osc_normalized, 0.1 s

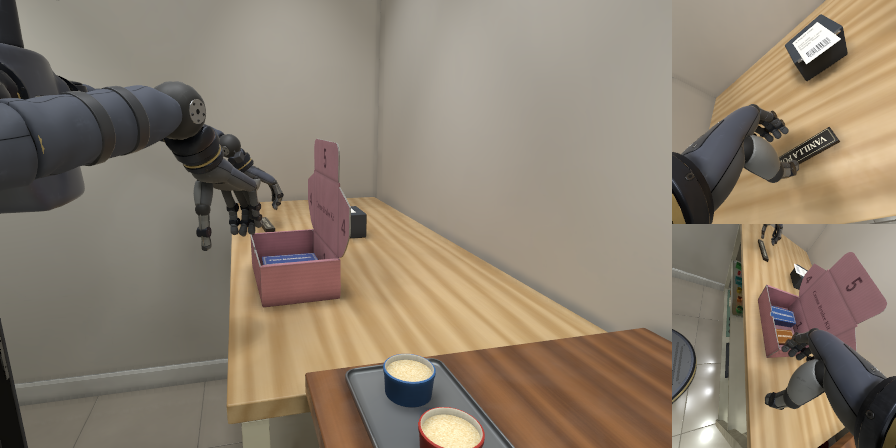R 401 -214 169, 0 0 -100, 57 82 0, 72, tips 15 3 125, 21 91 125, 4 90 125, -12 91 122, -28 90 109. L 540 461 73, 0 0 -100, -100 -6 0, 46, tips 15 -16 124, 21 -77 125, 4 -78 125, -12 -78 121, -27 -80 109. Base. Camera 404 -914 357, 25 94 -25, 96 -26 0

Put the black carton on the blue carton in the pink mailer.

[0.000, 0.000, 0.000, 0.000, 0.000, 0.000, -0.51, 0.000, 0.000, 0.000, 0.000, 0.000, 0.000, 0.000, 0.000, 0.000, 0.000, 0.000, 0.000, 0.000, 0.000, 0.000, -0.003, 0.002, -0.075, 0.000, 0.000, 0.000, 0.04, 0.000, 0.000, 0.000, 0.000, 0.000, 0.000, 0.000, 0.000, 0.000, 0.000, 0.000, 0.000, 0.000, 0.000, 0.000, 0.000, 0.000, 0.000]
